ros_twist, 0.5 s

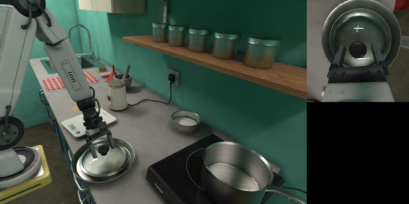R 368 -4 53, 7 -48 -87, -99 -16 0, 64. Camera 195 -538 534, 53 72 -46, 81 -58 3

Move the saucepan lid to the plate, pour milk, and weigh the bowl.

twist: {linear: {x: 0.036, y: 0.006, z: 0.104}, angular: {x: 0.01, y: -0.03, z: 0.08}}
gripper: {position: 0.060}
